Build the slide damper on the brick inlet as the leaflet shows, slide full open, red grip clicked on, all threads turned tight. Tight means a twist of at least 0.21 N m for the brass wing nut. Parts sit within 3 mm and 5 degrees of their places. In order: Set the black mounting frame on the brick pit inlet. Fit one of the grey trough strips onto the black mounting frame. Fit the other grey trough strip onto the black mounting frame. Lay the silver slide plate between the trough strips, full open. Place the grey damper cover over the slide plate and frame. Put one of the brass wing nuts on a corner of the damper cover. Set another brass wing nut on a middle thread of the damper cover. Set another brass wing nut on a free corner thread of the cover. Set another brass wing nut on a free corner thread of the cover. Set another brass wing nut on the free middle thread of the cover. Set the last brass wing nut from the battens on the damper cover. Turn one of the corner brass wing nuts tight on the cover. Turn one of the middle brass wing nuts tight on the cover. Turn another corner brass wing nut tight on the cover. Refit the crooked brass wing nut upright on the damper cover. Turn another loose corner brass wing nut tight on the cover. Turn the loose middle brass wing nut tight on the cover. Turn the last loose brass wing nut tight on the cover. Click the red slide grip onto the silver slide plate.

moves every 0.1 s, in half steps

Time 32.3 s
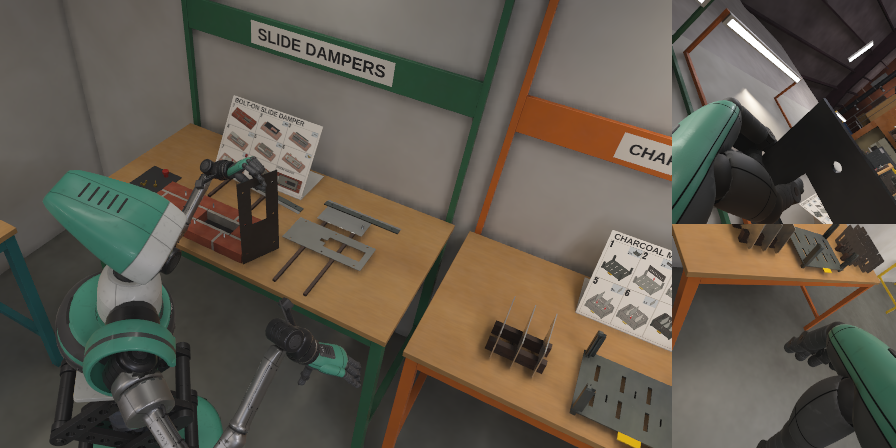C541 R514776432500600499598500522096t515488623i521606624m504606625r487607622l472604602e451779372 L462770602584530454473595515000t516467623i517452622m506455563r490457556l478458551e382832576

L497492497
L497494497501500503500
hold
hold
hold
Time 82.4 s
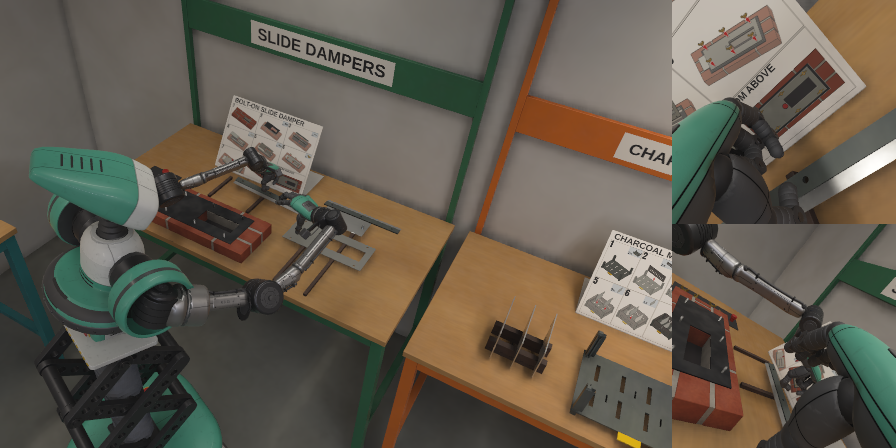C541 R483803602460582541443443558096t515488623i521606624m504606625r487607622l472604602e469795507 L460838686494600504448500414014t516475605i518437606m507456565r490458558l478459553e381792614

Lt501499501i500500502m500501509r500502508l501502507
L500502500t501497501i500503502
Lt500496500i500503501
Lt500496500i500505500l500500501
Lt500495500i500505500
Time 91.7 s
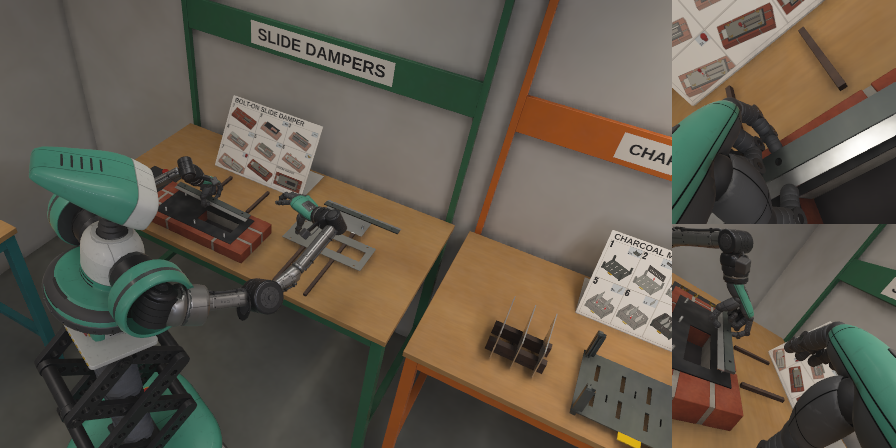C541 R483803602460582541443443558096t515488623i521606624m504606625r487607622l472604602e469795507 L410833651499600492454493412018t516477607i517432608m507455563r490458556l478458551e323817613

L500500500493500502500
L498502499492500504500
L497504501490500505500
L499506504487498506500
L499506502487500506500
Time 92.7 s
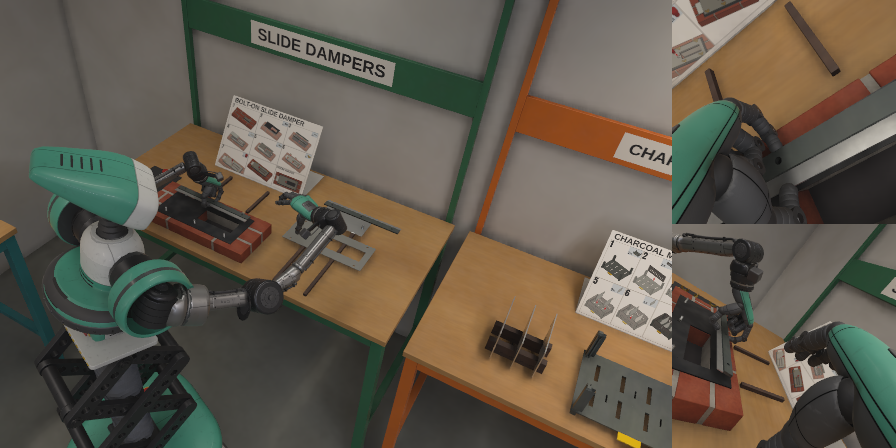C541 R483803602460582541443443558096t515488623i521606624m504606625r487607622l472604602e469795507 L409836651493597477455477414018t516476607i517431609m507455563r490458556l478458551e327817615

hold
hold
hold
hold
L499496497503500499500
L499496497505498498500t501493497i501509496
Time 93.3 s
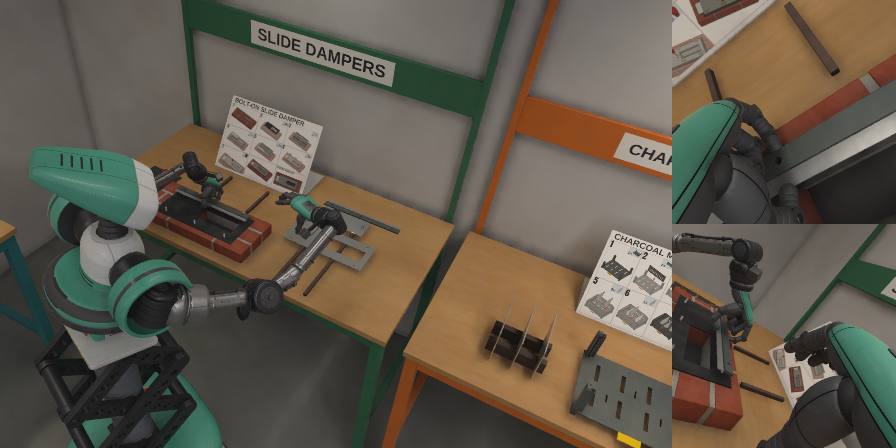C541 R483803602460582541443443558096t515488623i521606624m504606625r487607622l472604602e469795507 L409836651494597478455478413018t516476607i517431609m507455563r490458556l478458551e327817614

L499496497505498498500
L499496497505500498500
L499498497505500498500
L498502499
L498506499
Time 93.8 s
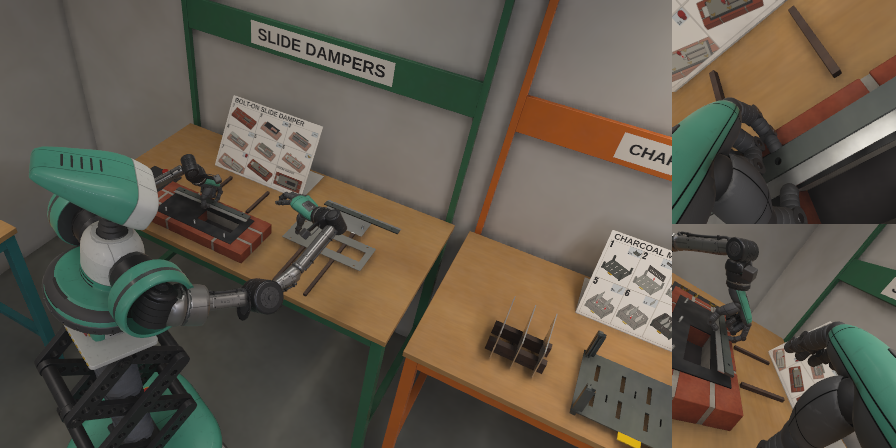C541 R483803602460582541443443558096t515488623i521606624m504606625r487607622l472604602e469795507 L409836651496598481456482412018t517477607i517431608m507455563r490458556l478458551e325817613

L498508499
L498512499
L500496500500500500500
hold
hold
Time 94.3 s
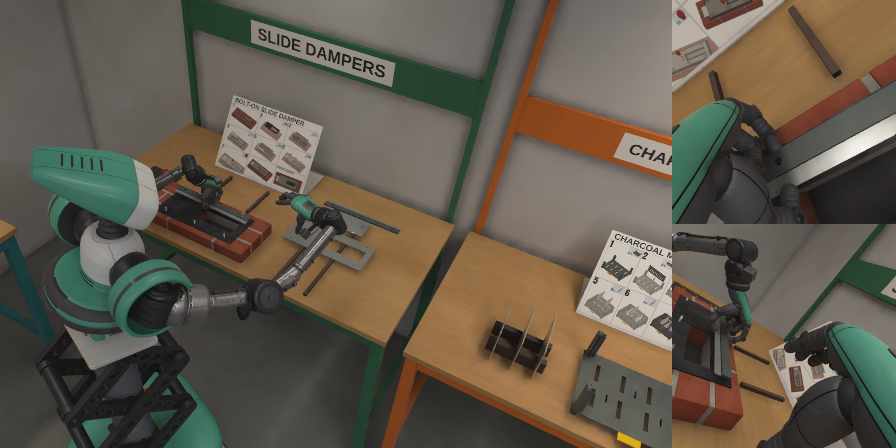C541 R483803602460582541443443558096t515488623i521606624m504606625r487607622l472604602e469795507 L409837651496598482455482412018t517477607i517432608m507455563r490458556l478458551e325818613

hold
hold
hold
L498492499
L498488499
L498486499
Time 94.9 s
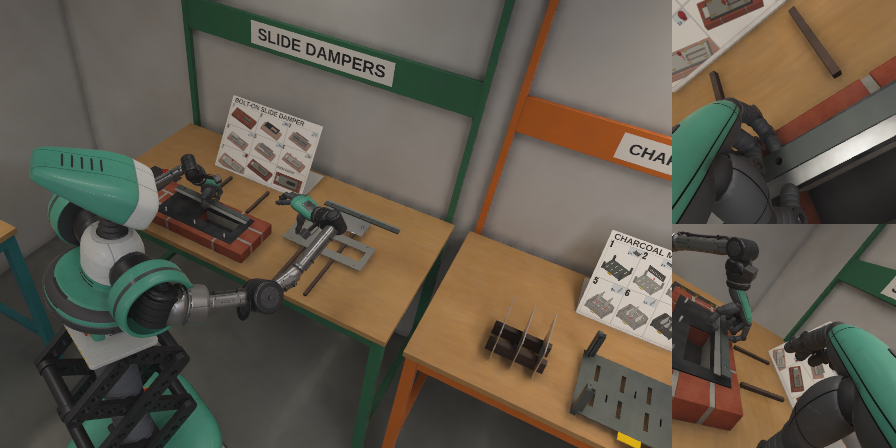C541 R483803602460582541443443558096t515488623i521606624m504606625r487607622l472604602e469795507 L409836651496598482455482412018t517477607i517431608m507455563r490458556l478458551e325817613

L500486500
hold
hold
hold
L498496499499500497500
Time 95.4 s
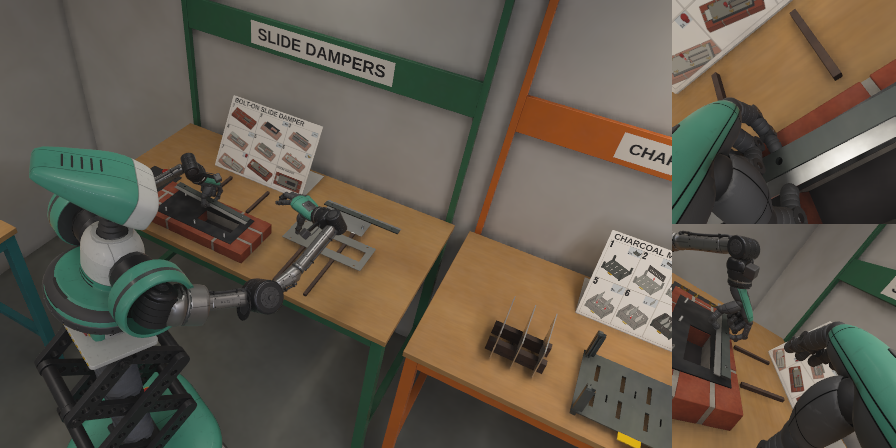C541 R483803602460582541443443558096t515488623i521606624m504606625r487607622l472604602e469795507 L409835651496598482455482412018t517477607i517431608m507455563r490458556l478458551e326817614

L498496499497500497500
L497496501495500496500
L497498501493500495500
L497498501491500495500
L496498501491498495500
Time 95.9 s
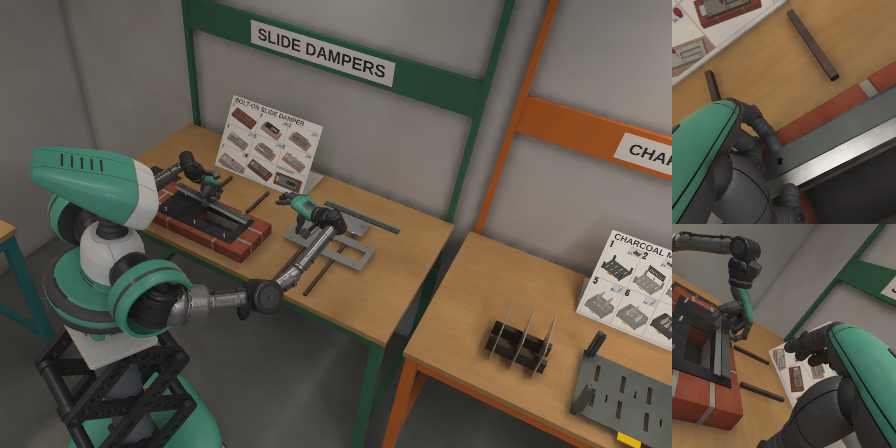C541 R483803602460582541443443558096t515488623i521606624m504606625r487607622l472604602e469795507 L409835651500597476454478414018t517477607i517431608m507455563r490458556l478458551e325818613

L496498501493498495500
L497498501495500496500
hold
hold
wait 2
L496496501
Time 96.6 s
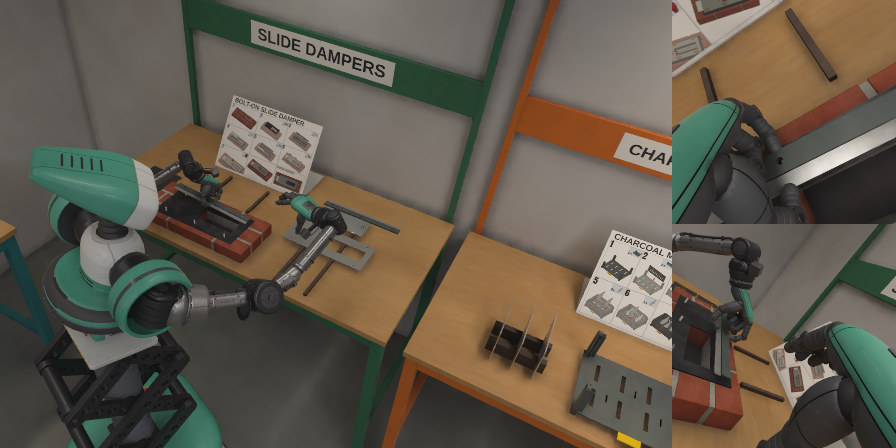C541 R483803602460582541443443558096t515488623i521606624m504606625r487607622l472604602e469795507 L409835651502596473454476414018t517477607i517431608m507455563r490458556l478458551e325818613

L496496501499500497500
L496496501498498495500
L496498501496498492500
L493498502496500492500
L493498502498500495500
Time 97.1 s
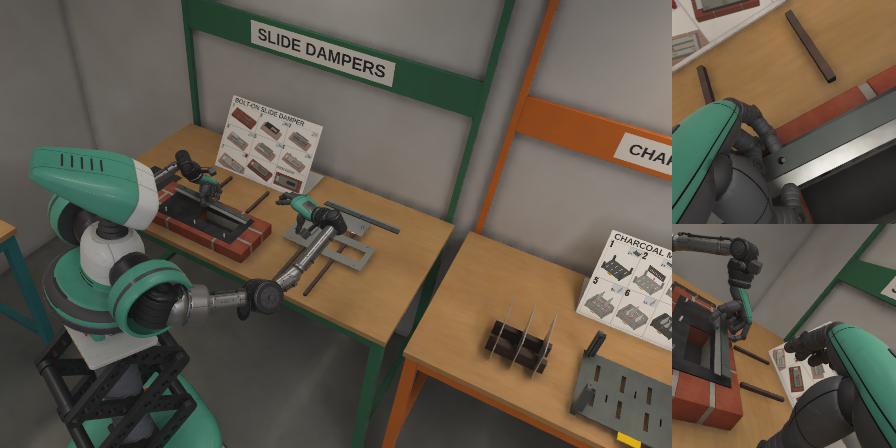C541 R483803602460582541443443558096t515488623i521606624m504606625r487607622l472604602e469795507 L409835651507595470453476415014t517474606i517434607m507455563r490458556l478458551e324819611

L495502502497500497500
L498510499t500496499i501507498r499499500
L501514498t501497500
L501508498t500503503i499499503m500501512r500502510l501503509
Lt500499502i500501503
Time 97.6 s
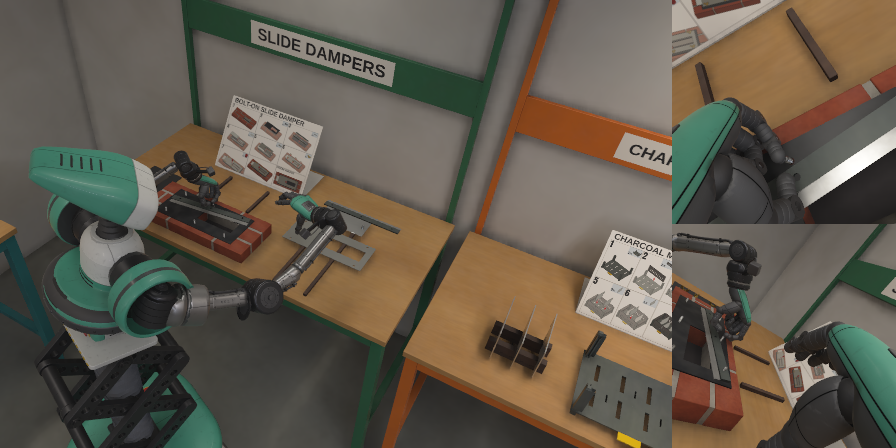C541 R483803602460582541442443558096t515488623i521606624m504606625r487607622l472604602e469795507 L408836651508595469453476415005t518469605i519442605m507457569r490459561l479461556e323820611

L500500500500500500500t500497502
Li500502503l500500502
Lt500496500i500503502
Lt500496500i500503502
Li500504501
